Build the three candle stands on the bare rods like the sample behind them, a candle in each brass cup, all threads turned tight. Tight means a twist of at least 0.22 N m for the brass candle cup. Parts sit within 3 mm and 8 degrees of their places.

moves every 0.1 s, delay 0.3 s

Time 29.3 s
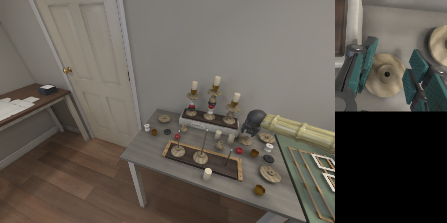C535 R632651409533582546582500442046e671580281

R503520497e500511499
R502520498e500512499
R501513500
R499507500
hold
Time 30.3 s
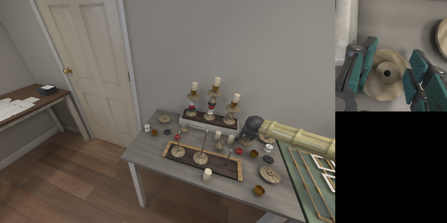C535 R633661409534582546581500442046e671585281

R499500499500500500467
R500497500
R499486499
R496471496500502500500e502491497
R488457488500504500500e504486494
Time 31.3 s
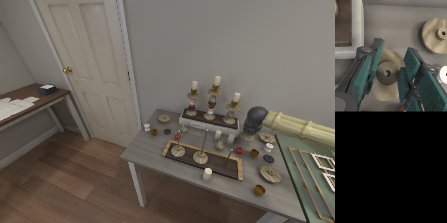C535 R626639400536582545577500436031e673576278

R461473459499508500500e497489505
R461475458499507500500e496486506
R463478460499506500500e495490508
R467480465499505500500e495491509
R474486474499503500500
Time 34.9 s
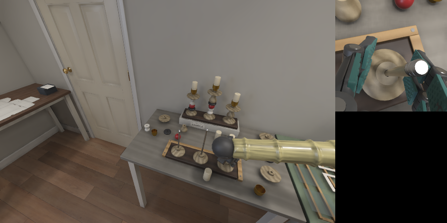C535 R582653359544582537564500423050e663573294

R507441503501505498500e503473492
R514438505502506497500e503469489
R522440509502506497503e506471484
R535453514502506497500e510480478
R547470518502507497507e512486475
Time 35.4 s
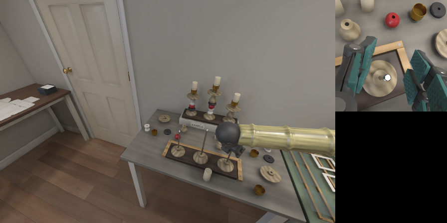C535 R585631360548580535560500420050e664564291

R556491521502507497500e510484475
R559507522502507497500e510494478
R558519522501506496503e510509484
R556527522501505497500e509515488
R555532521502505497500e508516490
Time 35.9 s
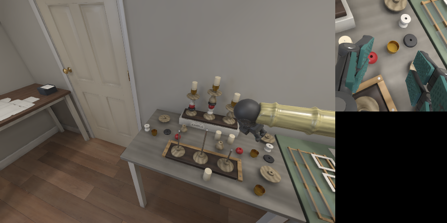C535 R608615369556577532550500413057e669553280

R554534520502504497500e507516491
R552537520e505518494
R549538519e505517494
R545539517e504518496
R539538515e503517498
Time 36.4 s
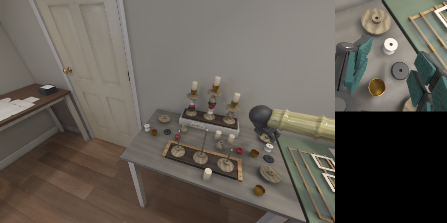C535 R638629381562574528541500409060e674559273

R527532510e501514501
R515523506e500509502
R505512502e500506501
R500504500
hold
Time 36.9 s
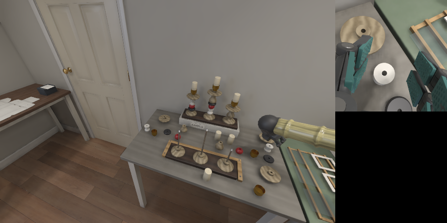C535 R659649388562573528541500409060e675568272

hold
R499511500
R500521500
R500522500
R499515500
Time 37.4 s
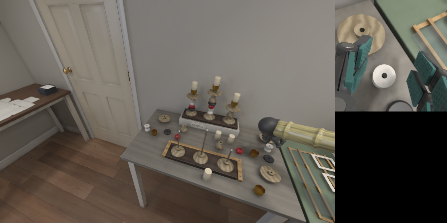C535 R659652389562573528542500409060e675569272

hold
R499500500
hold
hold
R499500500500500500460
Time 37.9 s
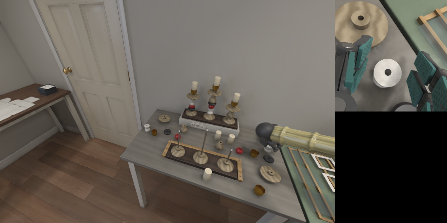C535 R659659388562573528542500409060e675571274

R499500500500500500460
R499499500500500500460
R500499500500500500460
R500499499500500500490
R500499499500500500490e501503498
R495492499500500500490e501501498
R489479499e500494499
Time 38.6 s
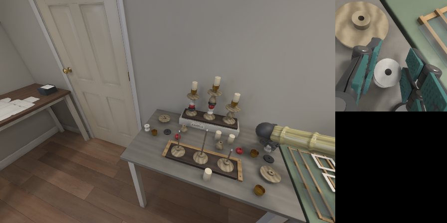C535 R659659389562573528542500409036e675571274

R476467498e498487502
R461460495e496484506
R450459493e492483513
R445461493500499500500e490482516
R444465493499496500500e489483517
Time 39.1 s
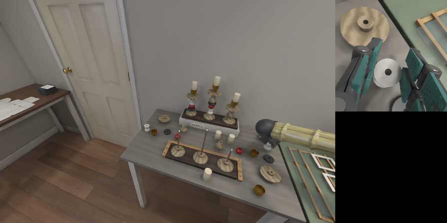C535 R654651388562573529542500409036e674569273

R442466493499492500500e490484515
R442467492500489500500e490483513
R441467492500487500500e490482512
R441467493500486500500e489482513
R440468493500485500500e487482515
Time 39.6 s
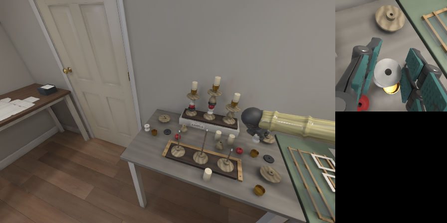C535 R623629384559573534550500413036e669558281

R441469493500486500500e485481517
R440469492499487500500e482480520
R440469493499489500500e478478523
R440470493500493500500e472476528
R442471493500497500500e469476530
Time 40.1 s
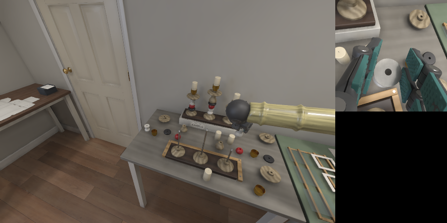C535 R594613380550573547568500427036e664550287

R445472493e465478531
R455477494e469475523
R468484496e473470513
R482491497e483475504
R493496499e493488500
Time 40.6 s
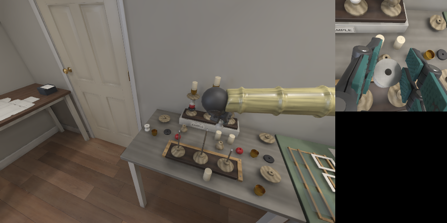C535 R564597376545573552576500435036e648538302

R498499500500499501500e500498499
hold
hold
hold
R492501493
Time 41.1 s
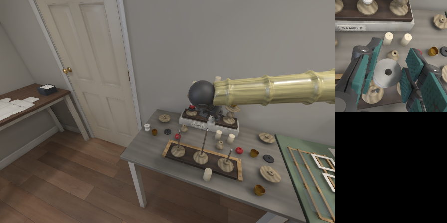C535 R554592375544573552576500436036e640528305

R486504487
R487506489
R493508495
R498510499
R500514500e498510506
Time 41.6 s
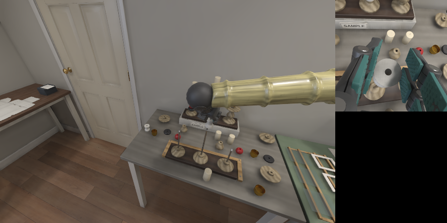C535 R551594371544573553577500436036e637527307

R500526500e499517509
R500540500e498521512
R500550500e498525514
R499553500e495528516
R499554500e495530516
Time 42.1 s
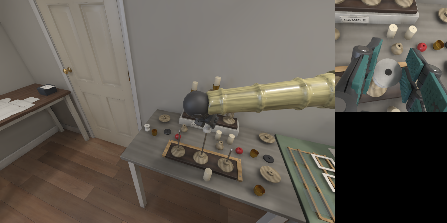C535 R550604371544573552577500436036e637534312

R499554500e495531515
R500550499e495530513
R500543499e497526510
R500530499e497518507
R499517500e498511504
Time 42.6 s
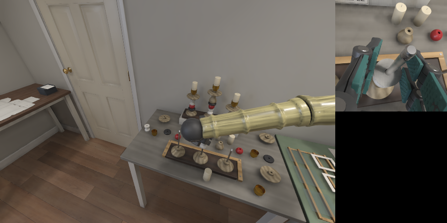C535 R550630371544573552577500436036e635546318

R499506500
R500502500500500500519
R500499500
hold
hold
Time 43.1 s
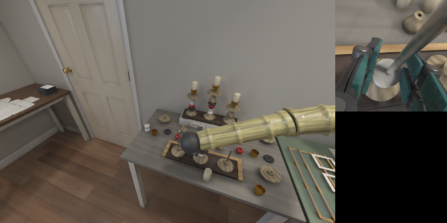C535 R550644371544573552577500436036e633555322

hold
hold
R498485497
R495469495500499500500e502481494
R493453492500498500500e503473490
R493443491500498500500e505467486
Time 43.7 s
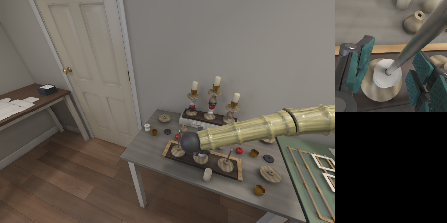C535 R550644371544573552577500436055e633555322

R494437491500498500500e505464483
R495437490499497500500e504465481
R496436491499496499500e506464479
R498436493500496499500e506466477
R500436494500497500500e509468474
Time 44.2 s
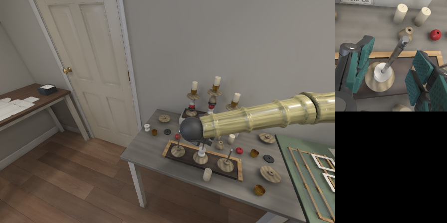C535 R547615366541573554579500439055e636536313

R503437494500497500500e510472473
R507437496500496500500e512475471
R512438499500496500503e515479468
R520441502500496500500e518485466
R528444505500495499500e522492465
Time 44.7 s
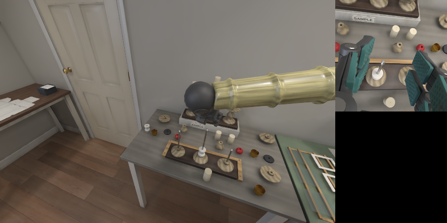C535 R547581362538573557583500445055e641520299

R539453510501495499500e527501465
R548466515501496500503e531511465
R555484520500496500500e533520467
R557500521500496500500e532527470
R555517521501496499500e530532474
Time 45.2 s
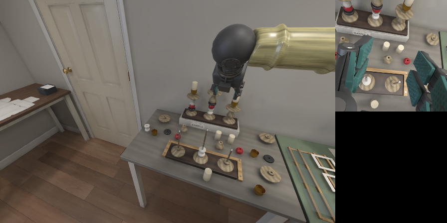C535 R562552365533573560588500452061e654518280

R551530520501496499500e527535477
R545541519501497500500e524535480
R538548516500497500503e520534483
R531554513500497500500e517533486
R525558511501497500500e515532487
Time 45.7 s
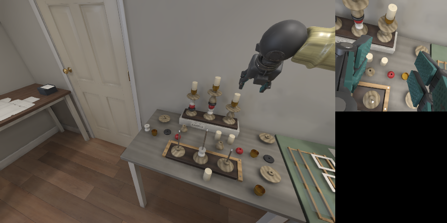C535 R588556375528573562591500459061e667531269

R519560508501497500500e512530490
R515562506e509528494
R512563505500499500500e507526497
R509564505e505527501
R507565503e505527501
